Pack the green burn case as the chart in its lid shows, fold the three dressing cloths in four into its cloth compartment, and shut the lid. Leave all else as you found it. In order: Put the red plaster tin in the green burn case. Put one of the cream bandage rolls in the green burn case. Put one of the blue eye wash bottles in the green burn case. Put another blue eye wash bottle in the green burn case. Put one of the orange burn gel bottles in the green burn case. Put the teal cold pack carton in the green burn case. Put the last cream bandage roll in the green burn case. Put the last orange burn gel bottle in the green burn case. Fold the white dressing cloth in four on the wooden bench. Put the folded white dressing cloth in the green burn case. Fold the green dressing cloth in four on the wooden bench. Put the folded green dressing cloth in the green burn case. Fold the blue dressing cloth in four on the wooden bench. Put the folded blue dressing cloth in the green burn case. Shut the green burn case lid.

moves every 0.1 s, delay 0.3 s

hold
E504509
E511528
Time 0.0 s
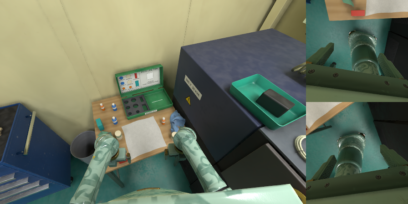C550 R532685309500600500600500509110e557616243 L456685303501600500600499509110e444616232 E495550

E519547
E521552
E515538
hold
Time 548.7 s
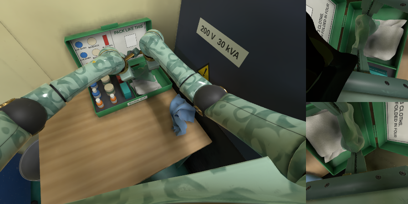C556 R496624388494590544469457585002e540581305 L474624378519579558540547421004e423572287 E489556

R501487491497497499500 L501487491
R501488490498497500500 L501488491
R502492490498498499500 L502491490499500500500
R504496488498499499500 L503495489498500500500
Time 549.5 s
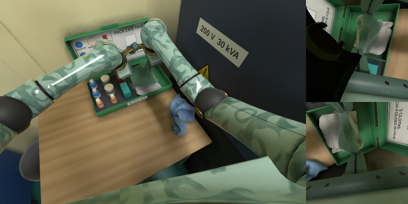C556 R497615381493592538461463584002e541584303 L475615371521581554539544419004e416569286 E489556

R506503485499500499500 L506504485
R506504486499500499500 L506504485
R505504486 L505504486499500500500
R505504487 L505505487
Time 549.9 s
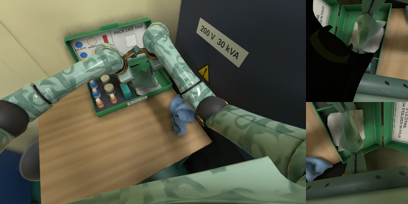C556 R499616375494593537460464584002e543589299 L477616365522582553539542418004e414571285 E489556

R505506488 L505506487499500499500
R505507489 L505506488499500499500
R505507489 L505506489
R505507489 L505506489499500500500
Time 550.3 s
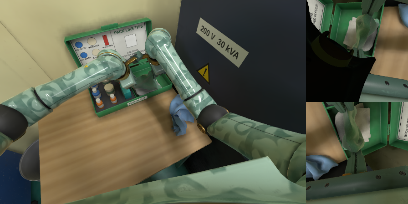C556 R502618368494593536460465585002e545594294 L480618359522583551539541417004e412574282 E489556

R505507489 L505507489
R504507489501500500500 L505507489499500499500
R504506489 L505506489499500499500
R505505489 L505505489
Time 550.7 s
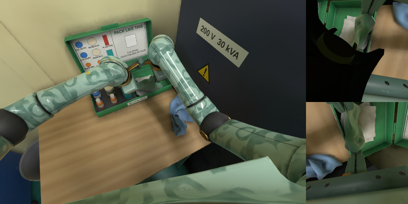C556 R503621365494593536460465585002e546597291 L481621355523583551540540417004e412575281 E489556

R506504489 L505504488499500500500
R506502489 L505503488
R505501488 L505501488
R505500487 L505500488
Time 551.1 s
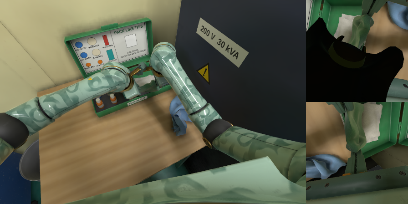C556 R506624359494593537460464584002e550601286 L484624350524584550540538417004e412578279 E489556

R506500487501500500500 L506500487
R506500488 L506500487
R506500488 L506500487
R505500488 L505500488
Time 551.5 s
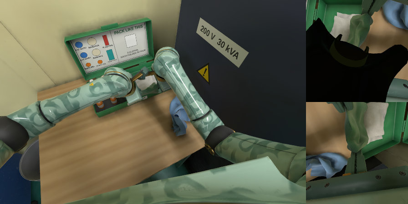C556 R508625355494593537460464584002e551603283 L485624345524584549540538416004e412579279 E489556

R505500489 L505500489
R504500490500501500500 L505499490
R503500493 L504499493
R502500495 L502500495
